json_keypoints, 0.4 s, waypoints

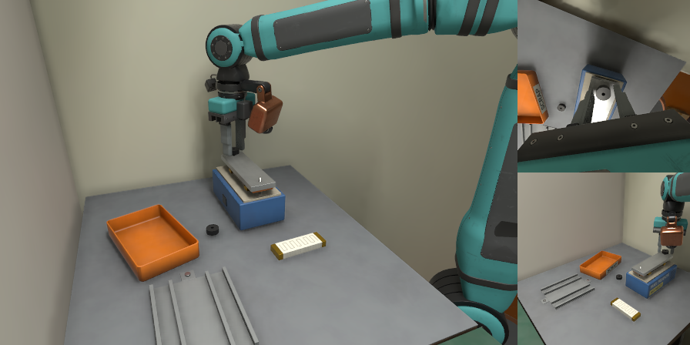R 590 -136 120, 0 0 -100, -49 -87 0, 35. Camera 436 609 402, 12 -90 -42, -99 -13 0
{"arm": {"points": [589.9, -135.3, 239.7, 603.5, -111.5, 119.6, 576.5, -159.9, 119.8]}}

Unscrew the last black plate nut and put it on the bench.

{"arm": {"points": [591.3, -135.8, 237.9, 618.4, -131.6, 117.9, 563.6, -139.9, 118.0]}}
